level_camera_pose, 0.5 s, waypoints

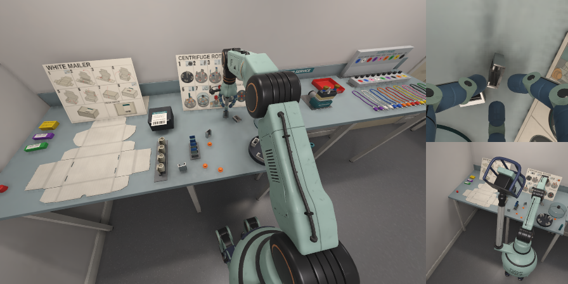R 77 517 638, 0 100 0, 15 0 99, 26, tips 0 -21 146, 18 10 146, -18 10 147. Base. Head -17 53. Camera 1477, 0 80 60, 100 0 0
R519629410500600500515500599026t500500500i500500500m500500500 B500500500 E500500

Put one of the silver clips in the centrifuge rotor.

R519633411500600500494500600026i500501501m500501501 E500498
